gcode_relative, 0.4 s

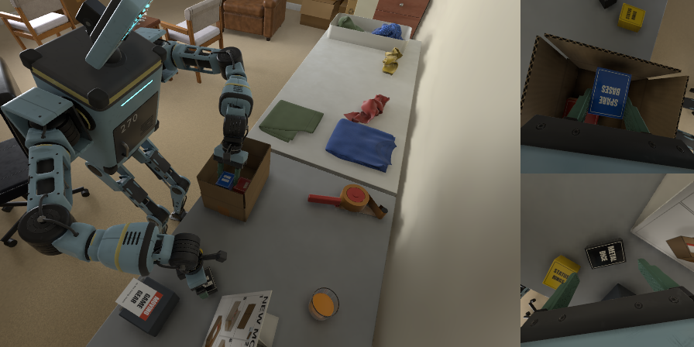R 574 -408 78, 1 0 -100, 71 -70 1, 106. L 520 -76 156, -1 -38 -93, -100 0 1, 51. Base. Camera 818 -579 905, -20 60 -78, 93 36 3

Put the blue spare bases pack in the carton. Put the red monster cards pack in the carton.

T1 G91 G1 X-0.5 Y0.0 Z-30.5
T2 G91 G1 X0.5 Y-0.3 Z-85.0 A0.0 B0.0 C0.0 S41.5
